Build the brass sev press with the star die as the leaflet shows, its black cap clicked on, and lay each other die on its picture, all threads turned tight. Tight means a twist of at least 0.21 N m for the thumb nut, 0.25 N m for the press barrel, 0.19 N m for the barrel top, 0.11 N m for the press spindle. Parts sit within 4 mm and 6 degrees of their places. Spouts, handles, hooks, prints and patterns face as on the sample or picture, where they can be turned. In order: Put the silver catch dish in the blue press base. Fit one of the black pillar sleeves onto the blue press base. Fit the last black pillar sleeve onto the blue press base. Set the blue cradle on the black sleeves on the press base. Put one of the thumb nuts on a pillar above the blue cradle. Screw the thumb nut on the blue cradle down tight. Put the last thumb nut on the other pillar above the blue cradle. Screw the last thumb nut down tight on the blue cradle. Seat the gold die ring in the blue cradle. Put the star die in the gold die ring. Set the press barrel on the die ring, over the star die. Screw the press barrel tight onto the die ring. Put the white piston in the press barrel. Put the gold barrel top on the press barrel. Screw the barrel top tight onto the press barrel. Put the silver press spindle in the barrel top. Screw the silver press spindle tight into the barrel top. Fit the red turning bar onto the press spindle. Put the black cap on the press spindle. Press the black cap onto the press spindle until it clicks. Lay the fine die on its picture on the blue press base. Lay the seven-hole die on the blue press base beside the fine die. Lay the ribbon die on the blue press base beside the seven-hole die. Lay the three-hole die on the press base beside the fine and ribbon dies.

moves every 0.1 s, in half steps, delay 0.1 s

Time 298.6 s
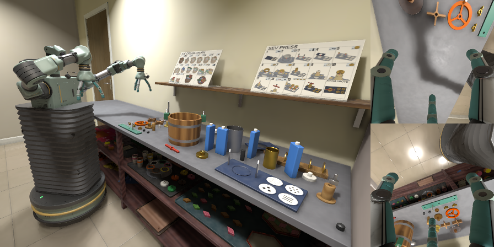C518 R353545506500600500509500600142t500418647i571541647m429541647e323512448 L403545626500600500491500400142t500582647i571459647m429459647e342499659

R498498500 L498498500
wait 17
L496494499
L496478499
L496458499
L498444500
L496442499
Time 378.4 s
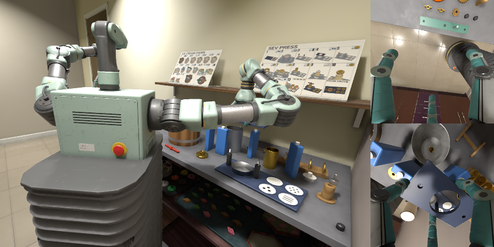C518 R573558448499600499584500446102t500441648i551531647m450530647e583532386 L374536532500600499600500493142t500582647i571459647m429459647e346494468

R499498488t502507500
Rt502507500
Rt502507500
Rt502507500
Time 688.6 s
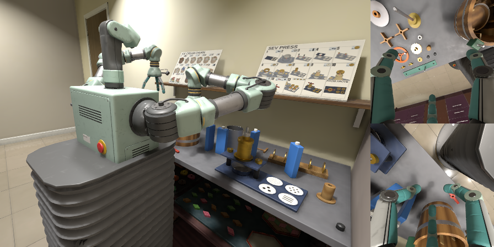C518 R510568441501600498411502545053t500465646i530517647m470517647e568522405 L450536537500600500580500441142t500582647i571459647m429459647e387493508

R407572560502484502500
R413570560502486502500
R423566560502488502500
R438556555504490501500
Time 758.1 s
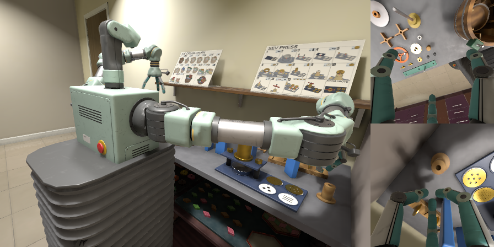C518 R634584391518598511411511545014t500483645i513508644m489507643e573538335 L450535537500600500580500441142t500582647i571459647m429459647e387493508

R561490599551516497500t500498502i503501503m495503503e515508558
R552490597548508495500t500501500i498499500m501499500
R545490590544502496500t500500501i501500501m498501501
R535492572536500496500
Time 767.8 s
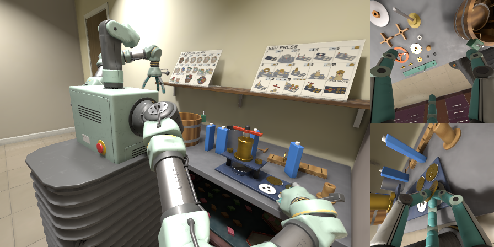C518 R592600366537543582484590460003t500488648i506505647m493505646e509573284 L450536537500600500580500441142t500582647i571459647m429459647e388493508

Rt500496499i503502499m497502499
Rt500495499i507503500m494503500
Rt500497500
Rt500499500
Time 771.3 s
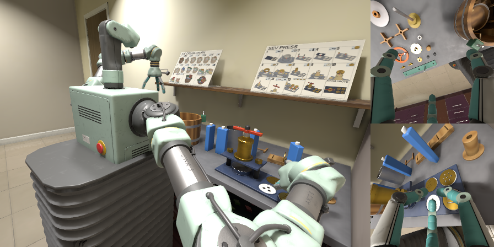C518 R591587375531555578505581441021t500481647i516510647m484510646e517559282 L450536537500600500580500441142t500582647i571459647m429459647e388493508

R522454634455464473500e656428586
R524458634456464475500e655438609
R526462636452462478500
R528466635452462478500
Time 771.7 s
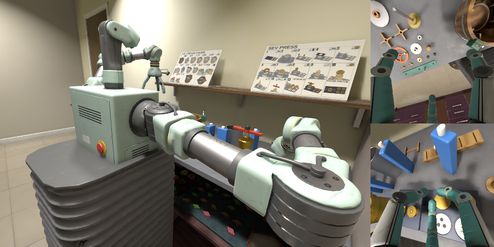C518 R596580398524570567531560426021t500481647i516510647m484510646e544546295 L450536537500600500580500441142t500582647i571459647m429459647e388494508

R530474633450462478500
R531482628451464480500
R539490618449466481500
R547498608448468479500e569462681
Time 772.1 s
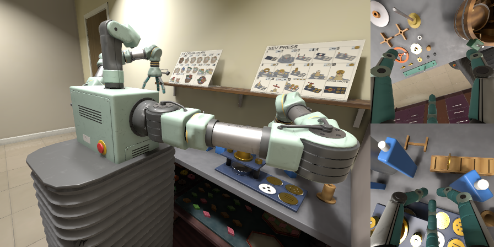C518 R602577420520585548554531422021t500481647i516510647m484510646e567539322 L450536537500600500580500441142t500582647i571459647m429459647e388493508

R559506591448470479500
R568510575448472479500
R571512554451476480500
R570512540455480481500
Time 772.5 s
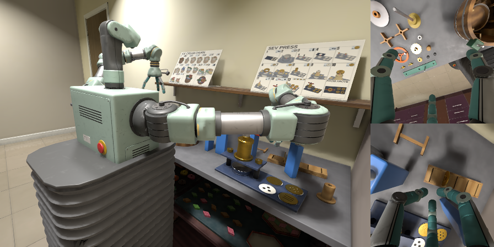C518 R612579436524594524570500428021t500481647i516510647m484510646e577532351 L450536537500600500580500441142t500582647i571459647m429459647e387493508

R561510523464484485500
R546506514473488490500
R528502506484492493500
hold
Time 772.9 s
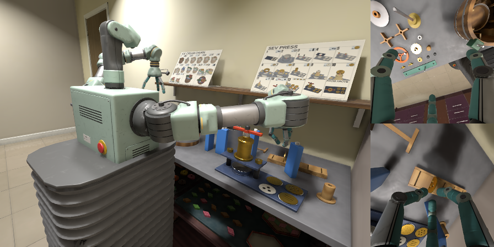C518 R623581440530595506576480438021t500481647i516510647m484510646e577528370 L450536537500600500580500441142t500582647i571459647m429459647e387493508

hold
hold
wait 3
R506512490
R517528484
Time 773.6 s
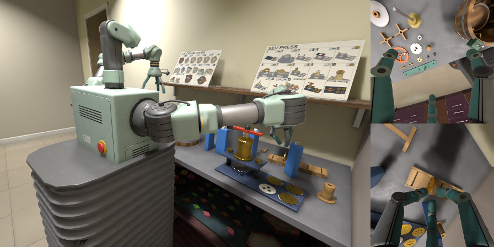C518 R624581440531595505576478439021t500481647i516510647m484510646e577528372 L450536537500600500580500441142t500582647i571459647m429459647e387493508

R520548479
R517556484500502498500
R508554490
R501544496
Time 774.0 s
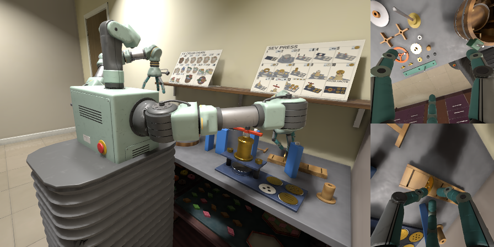C518 R627588437531595505576478439021t500481647i516510647m484510646e578531371 L450536537500600500580500441142t500582647i571459647m429459647e387493508

R498526498
hold
hold
hold
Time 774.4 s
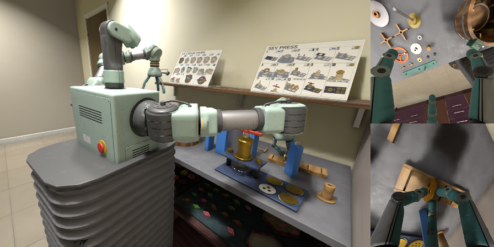C518 R628595437532595504575478438021t500481647i516510647m484510646e578535371 L450536537500600500580500441142t500582647i571459647m429459647e387493508

Rt500504500i497498500m503498500
Rt500505500i496497500
Rt500505500m503498500
Rt500505500i496497500m504498500
Rt500505500i496498500m504498500
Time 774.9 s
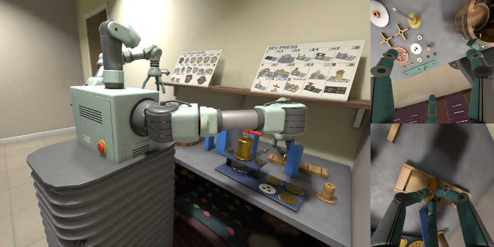C518 R628595437532595504575478438014t500486647i513507647m487508646e578535371 L450536537500600500580500441142t500582647i571459647m429459647e387493508

Rt500505500i495498500m504498500
Rt500500499i495497500m504497500
Rt500499499i495496499m504497500
Ri494496499m504497500
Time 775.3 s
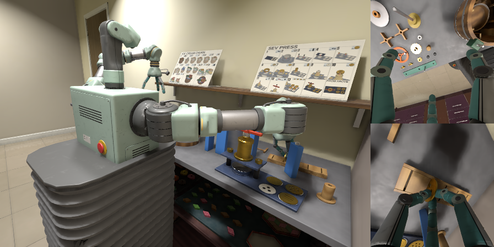C518 R628595437532595504575478438007t500489647i509506647m490506647e578535371 L450536537500600500580500441142t500582647i571459647m429459647e387493508

Rm505497500
Rt500503499i496498498m504498498
Rt500508496i491494493m509494493
Rt500513494i485491489m515491489
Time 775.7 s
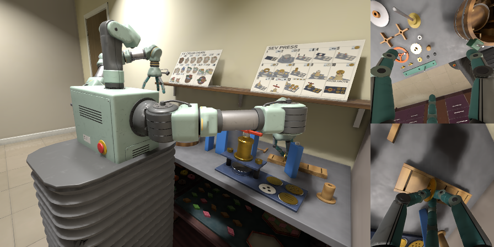C518 R628595437532595504575478438003t500487647i506504648m493504648e578535371 L450536537500600500580500441142t500582647i571459647m429459647e387493508

Rt500513493i484491488m516491488
Ri484491489
Rm515491490
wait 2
R496474499
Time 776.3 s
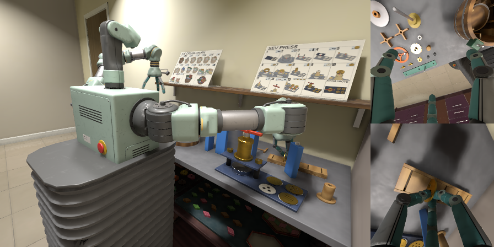C518 R628595437531595504575478438000t500489646i505503646m494503646e578535371 L450536537500600500580500441142t500582647i571459647m429459647e387493508

R494452499
R482424502507502503500
R469412501511504504500
R449408491520508508500
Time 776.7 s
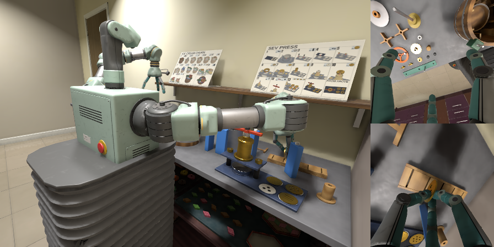C518 R626587437531595506575479437000t500489646i505503646m494503646e578532370 L450536537500600500580500441142t500582647i571459647m429459647e387493508

R433414476527512510500
R421428448534518515500
R418444424536522516500
R420464399539524518500
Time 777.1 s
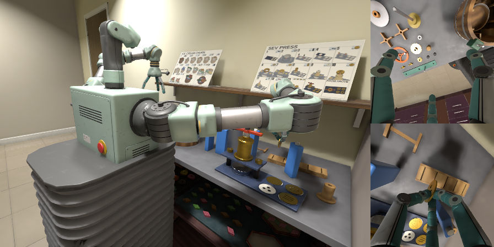C518 R615573433526595519571495430000t500489646i505503646m494503646e577528358 L450536537500600500580500441142t500582647i571459647m429459647e387493508

R427482385541524518500
R436500377541526520500
R443512373542526521500
R449526372542528523500
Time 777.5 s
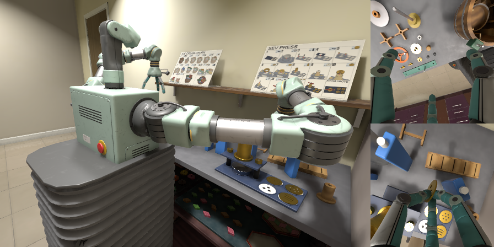C518 R603570414521590538559520422000t500489646i505503646m494503646e571535330 L450535537500600500580500441142t500582647i571459647m429459647e387493508

R451536374545528527500
R451546380546530531500e379562363
R450552386547530535500
R450558396546528539500
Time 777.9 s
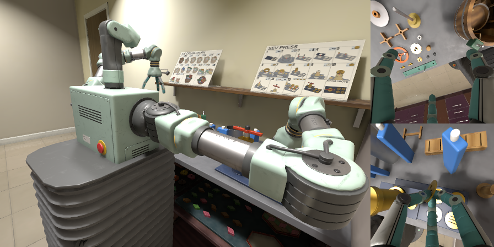C518 R594577393516580558539549422000t500489646i505503646m494503646e552544303 L450535537500600500580500441142t500582647i571459647m429459647e387493508

R451562407542524542500
R453560418538520543500e398568449
R456554430533518540500
R465544444528514535500
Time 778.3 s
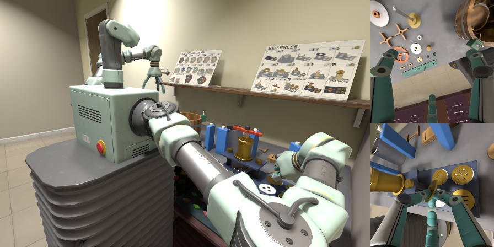C518 R586587377507566575513574434000t500489646i505503646m494503646e531556288 L450536537500600500580500441142t500582647i571459647m429459647e388493508

R472532459520510526500
R483518477512504516500
hold
R495498497500500502500
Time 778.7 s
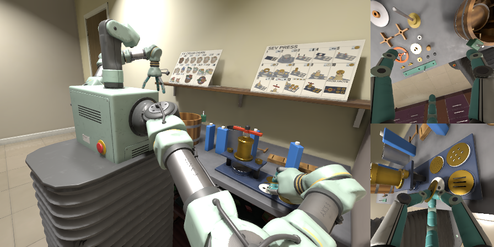C518 R581593371503557582498582443000t500489646i505503646m494503646e521564285 L450536537500600500580500441142t500582647i571459647m429459647e388493508

hold
hold
hold
hold
R499504515502502500500
